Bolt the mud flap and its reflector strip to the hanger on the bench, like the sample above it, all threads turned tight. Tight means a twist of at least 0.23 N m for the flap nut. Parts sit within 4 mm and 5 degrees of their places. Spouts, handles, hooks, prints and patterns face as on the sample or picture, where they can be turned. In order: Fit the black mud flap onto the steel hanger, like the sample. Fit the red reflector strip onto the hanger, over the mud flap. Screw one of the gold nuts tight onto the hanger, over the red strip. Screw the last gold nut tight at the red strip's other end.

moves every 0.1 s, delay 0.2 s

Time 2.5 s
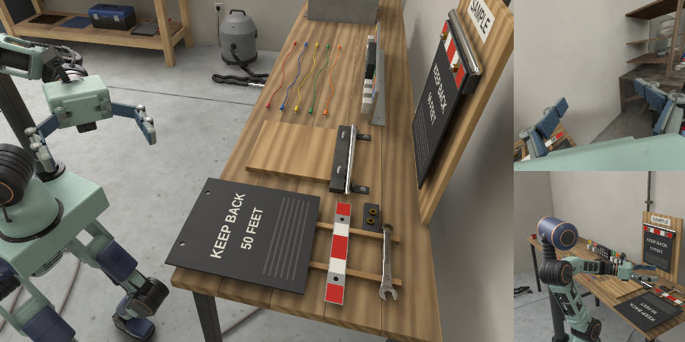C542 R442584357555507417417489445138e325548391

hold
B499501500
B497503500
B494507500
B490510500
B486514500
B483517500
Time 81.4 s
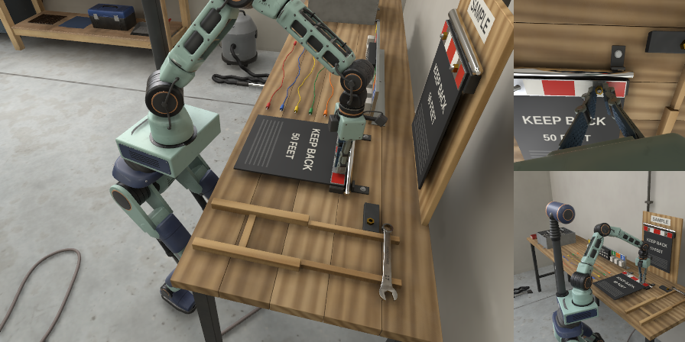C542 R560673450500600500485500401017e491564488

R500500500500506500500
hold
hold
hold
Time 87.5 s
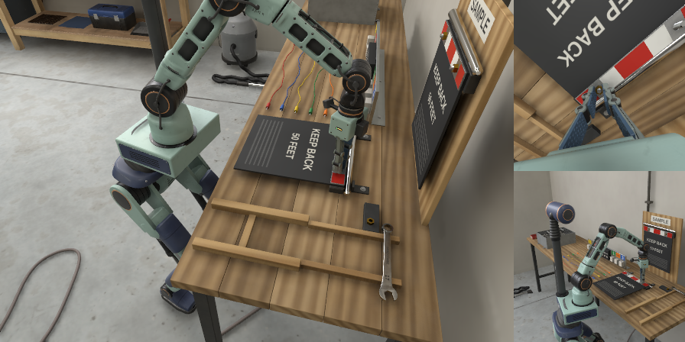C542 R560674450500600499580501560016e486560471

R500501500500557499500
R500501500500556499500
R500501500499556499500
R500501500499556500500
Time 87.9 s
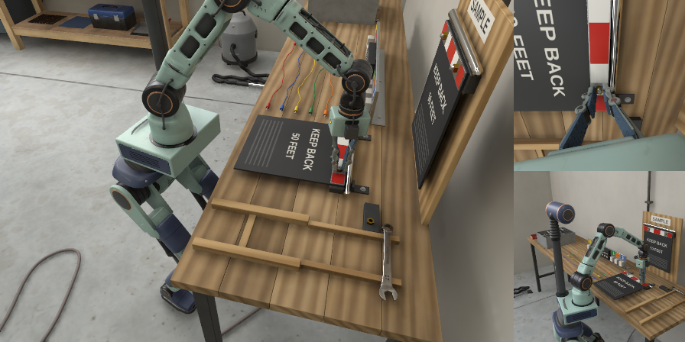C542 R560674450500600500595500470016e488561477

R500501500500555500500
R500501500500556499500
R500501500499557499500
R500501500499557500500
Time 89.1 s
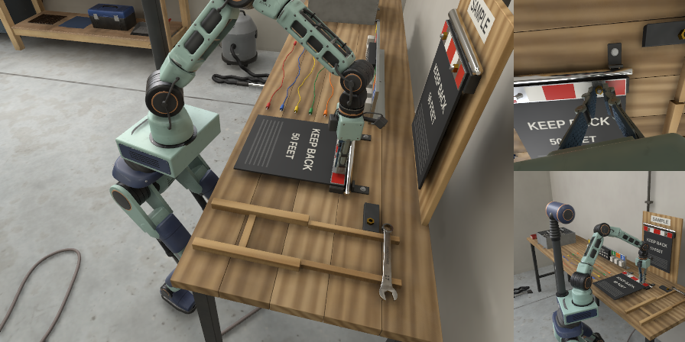C542 R560674450500600499494499400016e491564488

R500500500500504500500
R500500500500505500500
R500500500500505500500
hold
hold
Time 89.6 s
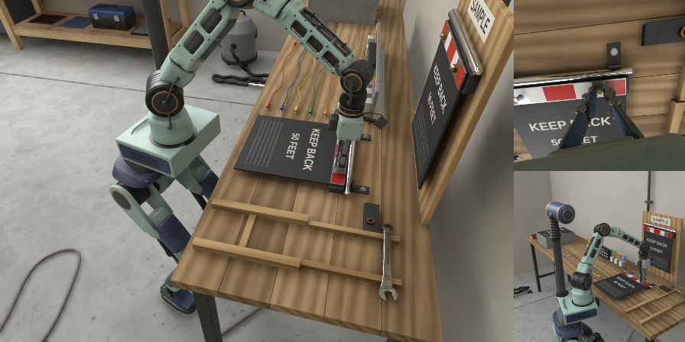C542 R560674450500600499490499400017e491564488

R500500500500502500511
hold
hold
hold
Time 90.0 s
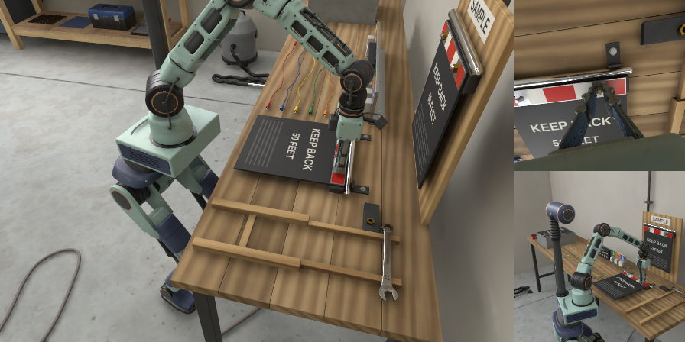C542 R560674450500600499489499401019e491564488

hold
R500497500500500500500
R500493499500497500500
R501489496500491500500
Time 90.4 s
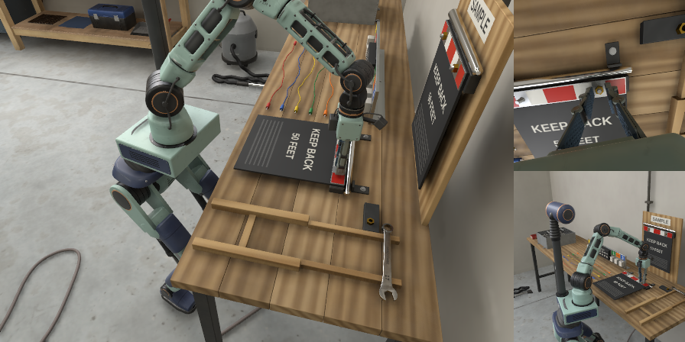C542 R560674450500600499488499401028e491564488

R502486492500483500500
R503484486500473500500
R505484482500465500500
R506488478500460501500
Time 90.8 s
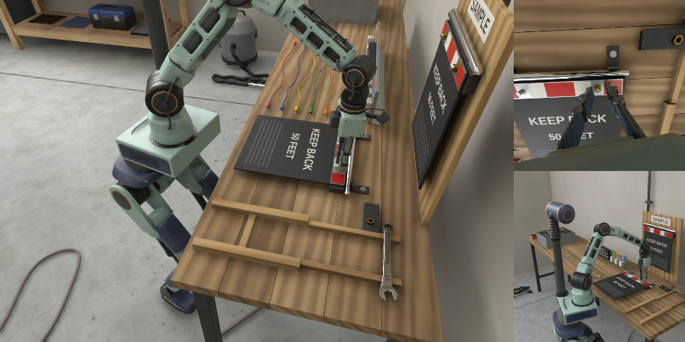C542 R560668447500600499507499400028e489562485

R507492475500457501500
R507496472501455500500
R507499471501455500500
R508499470500454500500
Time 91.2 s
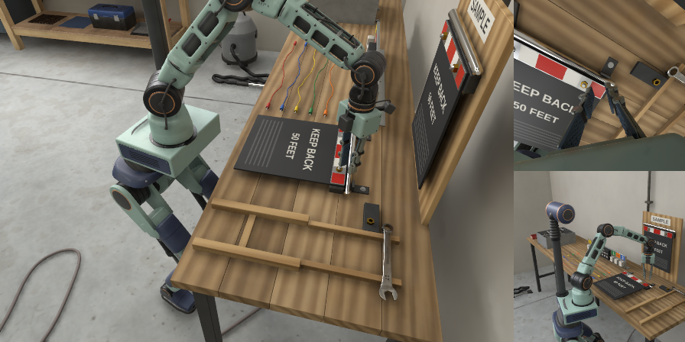C542 R563664437500600499563500422028e491563475

R508500471500455500500
R508500471500454500500
R508502471500455500500
R508502471500455500500
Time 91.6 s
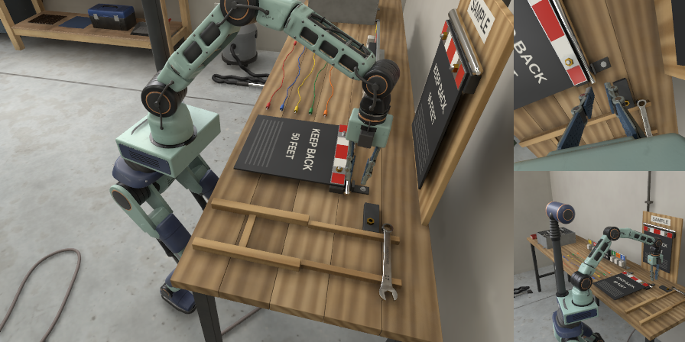C542 R567663425500600500598500480028e494568464

R507502471500456500500
R506504473500460500500
R507506475500465500500
R506508479500473500500
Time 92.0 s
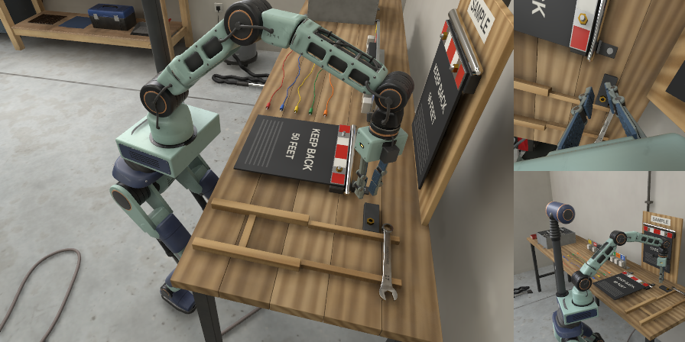C542 R570664412500600500590500544028e496575453

R505509484500481500500
R503507490500488500500
R502505494500493499500
hold
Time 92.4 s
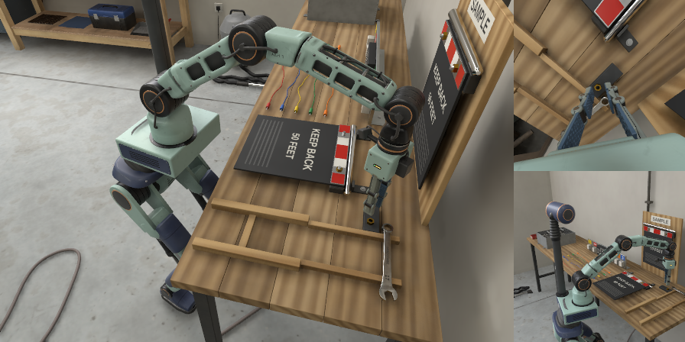C542 R573668404499600500567500574028e498581447

R500500499499500500500
hold
hold
hold
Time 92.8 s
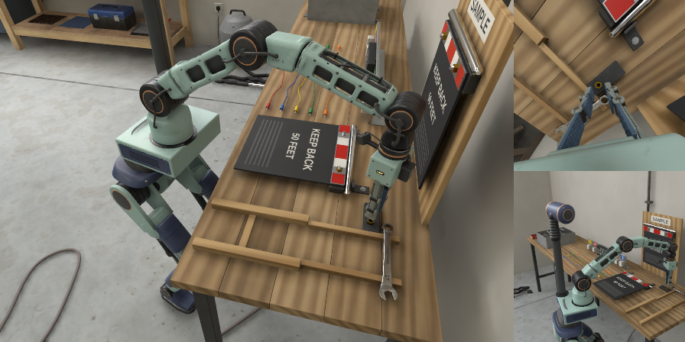C542 R573668403500600499564501576028e498582446

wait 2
R499503500
R499507500
R499511500500501500500
R499514500
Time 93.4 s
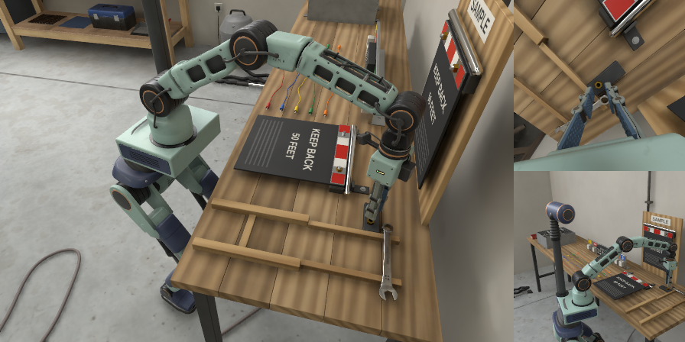C542 R573669403500600499565501576028e499582447

R499514500
R499512500
R500509500
R500505500
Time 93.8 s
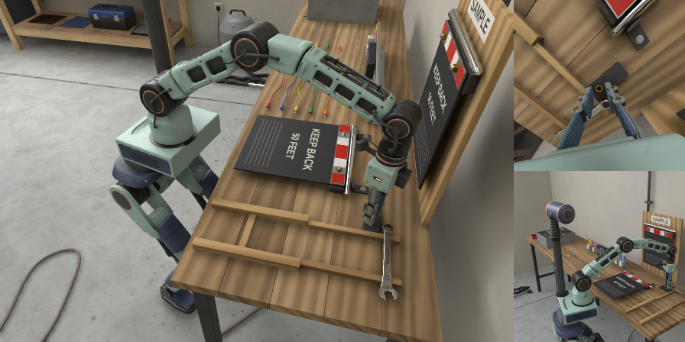C542 R572675403500600499565501576028e499583446

hold
hold
R500500500500500500482
R500500500
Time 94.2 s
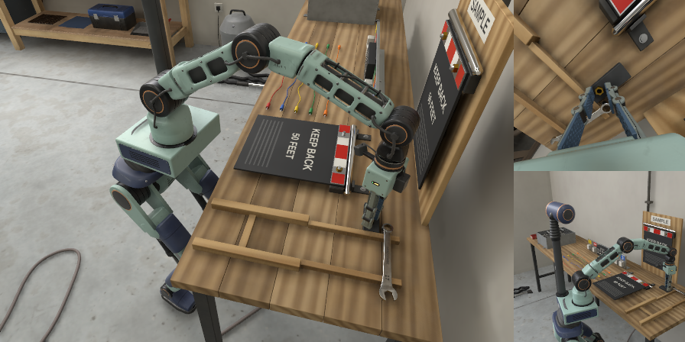C542 R572677403500600499565501576028e499583446

hold
hold
hold
hold
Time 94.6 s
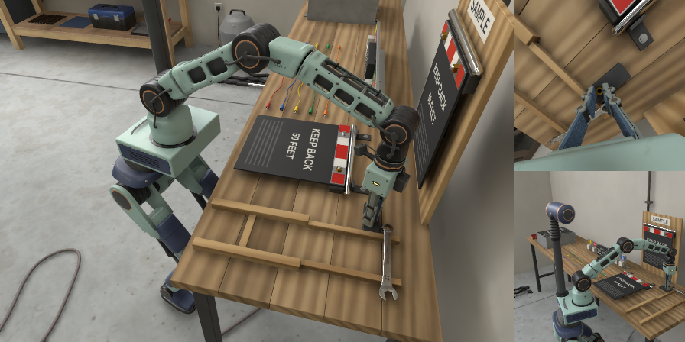C542 R572677403500600499565501576017e499583446

hold
hold
R500497500
R500493501500499500500
R500488502500493500500
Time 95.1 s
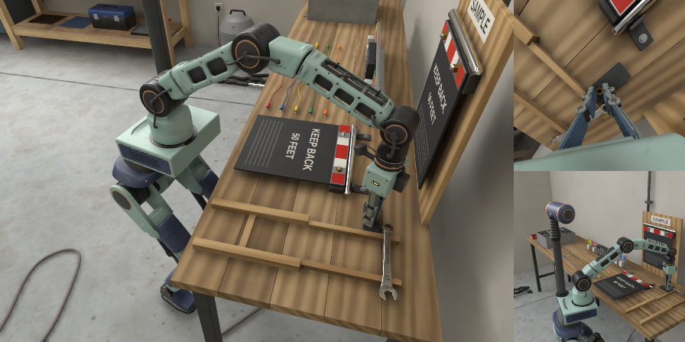C542 R572677403500600499565501576016e499583446

R500485504500486500500
R499484506500477500500
R500484509500468501500
R500486512500462501500
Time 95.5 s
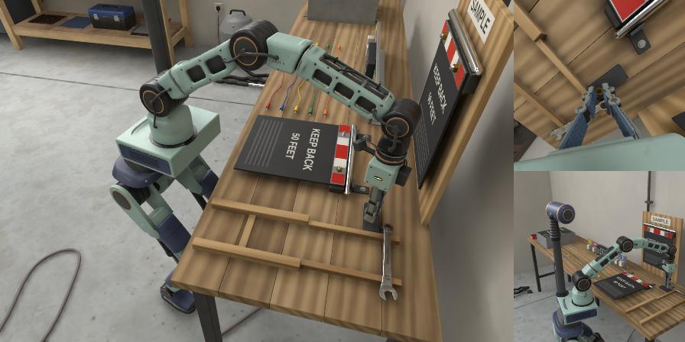C542 R572670404500600499548501588016e497580447

R500488515500458501500
R499490518500457501500
R500493523501457501500
R500496530501456501500
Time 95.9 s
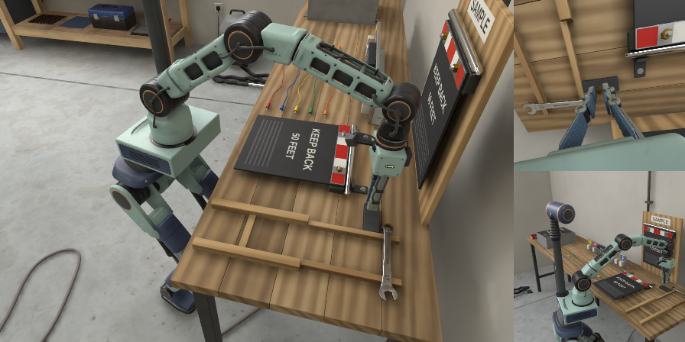C542 R572665410500600498497502600016e494575447

R500498535500456501500
R500498539500456500500
R500499540501456501500
R500499540501456501500
